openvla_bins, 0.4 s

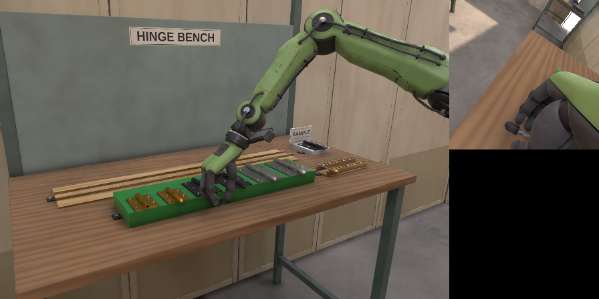R -10 122 902, 2 97 26, -86 15 -48, 21, tips 15 29 124, 24 65 125, 7 65 126, -10 40 66. Base. Camera 431, 2 -96 -29

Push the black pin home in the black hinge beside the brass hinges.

135 134 108 131 130 128 57 128 128 128 128 128 128 128 128 128 128 128 128 128 128 128
